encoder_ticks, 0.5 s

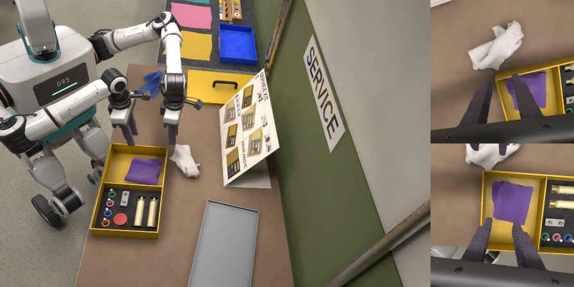R joints 108 5 -81 84 -79 96 -135, 435 60 176, 12 9 -99, 59 -81 0, 38. L joints 126 27 -119 79 -58 86 78, 523 178 159, 2 0 -100, 58 -82 1, 37. Torso joints 239. Base. Camera 1078 -420 1131, -34 54 -77, 75 65 13
3275,2108,1129,3002,1148,3140,508,38,3483,2357,692,2945,1390,3030,2931,37,239,0,0,2048

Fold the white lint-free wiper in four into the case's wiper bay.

3288,2107,1131,2980,1153,3152,531,38,3485,2383,681,2949,1330,3014,2858,40,239,0,0,2048
